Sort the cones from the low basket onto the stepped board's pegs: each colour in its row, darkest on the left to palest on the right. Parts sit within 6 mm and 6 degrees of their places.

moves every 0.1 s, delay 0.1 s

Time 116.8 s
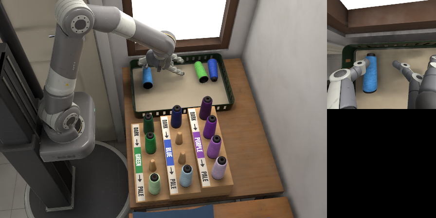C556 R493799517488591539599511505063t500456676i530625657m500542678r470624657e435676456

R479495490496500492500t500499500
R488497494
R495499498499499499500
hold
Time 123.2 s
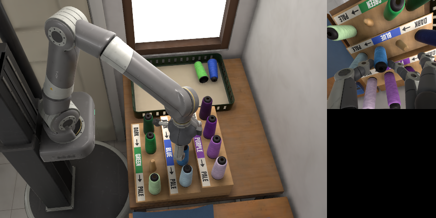C556 R523774397509600500530497595035t500468675i530603672m500525678r470603672e433671438

hold
hold
Rt500502500m500497499
R500496500t500501500m500499500
R500485500t500499500m500501500
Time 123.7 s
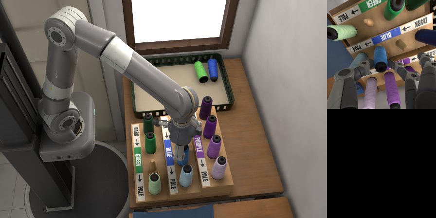C556 R523774397509600500530497595035t500467676i530603672m500526678r470603672e433671438

R500471502500498500500t500497500m500503500
R501460510500491500500t500496500m500504500
R503457521499483501500t500496500m500504500
R506470539499478501500t500499500i500511494m500506500r500511494
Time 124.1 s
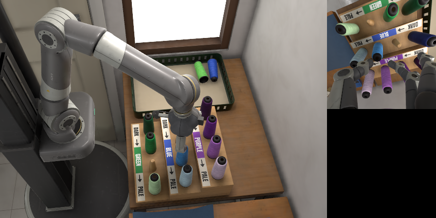C556 R523758402509600501516498599042t500464676i530603672m500529679r470603672e426669433

R509486555499476501500i500514491m500504500r500516490
R510495562498476500500i500515490r500517488
R510498562498478500500i500512490r500512491e503502515
R509500561499478500500i500509493r500507494
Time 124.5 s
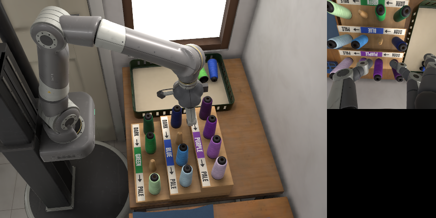C556 R527754424508600501484500599046t500464676i530617663m500533679r470618662e424669434

R510501562499478500500i500506495r500504496
R510500561499478500500
R510500562500478499500i500501499r500505496
R510500561500478499500r500505496
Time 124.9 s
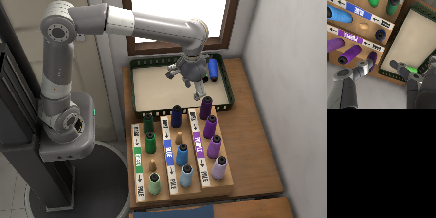C556 R532754455508600502448503585046t500464676i530624657m500533679r470620661e429671445

R509500560500478499500e512509525
R510501561500479499500
R510500561500479498500
R510500560500478498500
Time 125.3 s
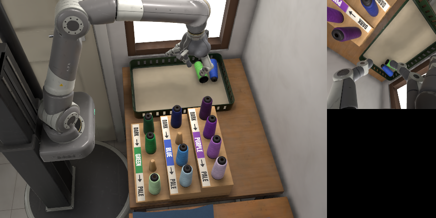C556 R536754479508600503426504567046t500464676i530624657m500533679r470624657e434675454

R510501560500477498500
R510508560500476499500e518518527
R509516556500476498500
R507527545500477498500e518514512
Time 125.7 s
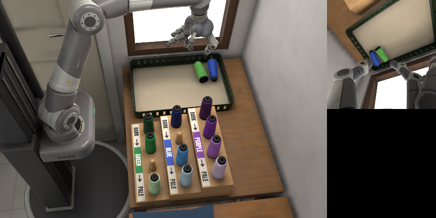C556 R541756506508600505407506536046t500464676i530624657m500533679r470625657e442682465

R506533533501479498500e520510500
R506537524501481498500e522508492
R504541518501482498500e524507486
R503543514501483499500e526507482
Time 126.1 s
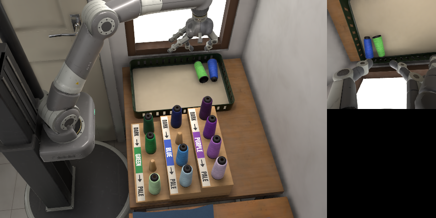C556 R543772521508599507400508504046t500464676i530624657m500533679r470625657e452688468

R502541510501485499500e527509482
R502537509501486499500e524510483
R501526507501490499500e518509488
R501515504501495499500e510505492
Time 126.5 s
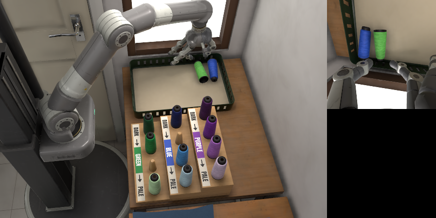C556 R544790526508599509402509480046t500464676i530624657m500533679r470625657e465694460

R500506501501498499500
hold
hold
hold
R501510500
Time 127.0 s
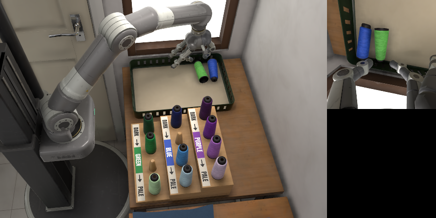C556 R544792527508599510403510478046t500464676i530624657m500533679r470625657e466694459

R502519501
R502523501499500500500
R502520501
R501517501
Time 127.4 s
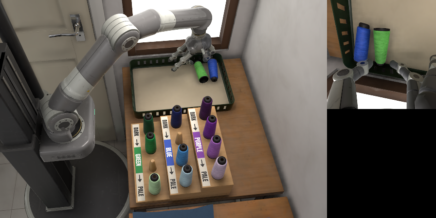C556 R545799527508599509403510478046t500464676i530624657m500533679r470625657e469697461

R501516501
R501514501
R501511501
R501507501
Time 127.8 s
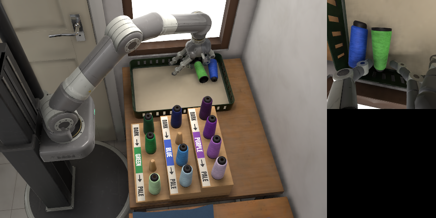C556 R546806527508599509403510478046t500464676i530624657m500533679r470625657e471699462

hold
R500499500
hold
hold
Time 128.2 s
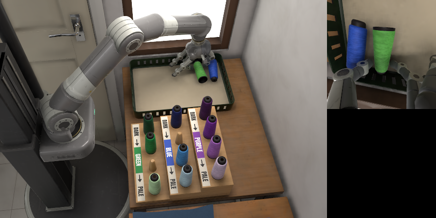C556 R546807528508599509403510478046t500464676i530624657m500533679r470625657e471700462

hold
Rt500505500m500494499
hold
Rm500494500
Rt500505500m500495500
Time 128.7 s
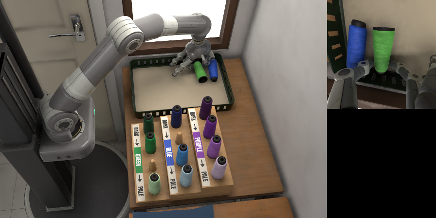C556 R546807528508599509403510478037t500468676i530624657m500528678r470625657e471700462

Rt500500501m500499500
Rt500502499i500499501m500496498r500499500
Rt500505498i500494505m500491497r500496503
Rt500508497i500493506m500488496r500493506
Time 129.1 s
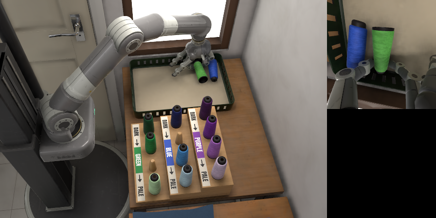C556 R546807528508599509403510478036t500468676i530624657m500527678r470623658e471700462

Ri500492506m500489497r500492506
Ri500492506r500492506
Ri500492506m500489497r500492506
Ri500492505r500492505
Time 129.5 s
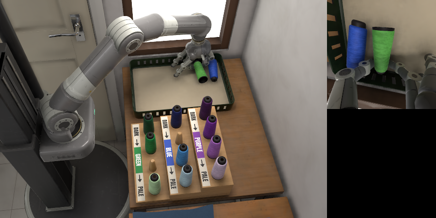C556 R546807528508599509403510478034t500470675i530615665m500527677r470615665e471700462

Ri500492505r500492505
R499492499t500505499i500492505m500491498r500492505
R498479498499500500500t500504499i500492505m500493498r500492505
R497463495497500500500t500503500i500492504m500494499r500493504
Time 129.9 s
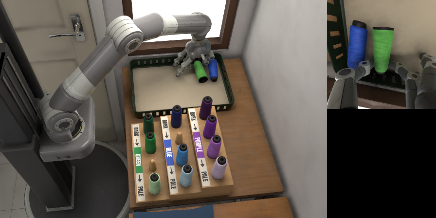C556 R546805527508599509403510478034t500470675i530605671m500527678r470606671e471699462

R497449492496500500500i500497501m500495499r500497502
R496442486495503501500t500502500i500503499m500496499r500502499
R494442477496508502500i500507496r500506497
R490448469497514502500i500507496m500497499r500507496
